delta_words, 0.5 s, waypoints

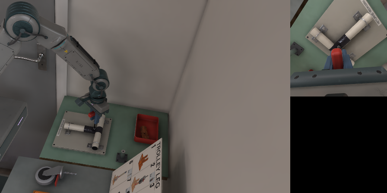R -48 937 889, -1 100 0, -72 0 69, 17. Base. Camera 1041, 12 65 75, 98 -19 0

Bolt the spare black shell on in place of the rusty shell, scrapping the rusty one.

R left 1 down 2 away 2 cw 32 close 17 B500500500
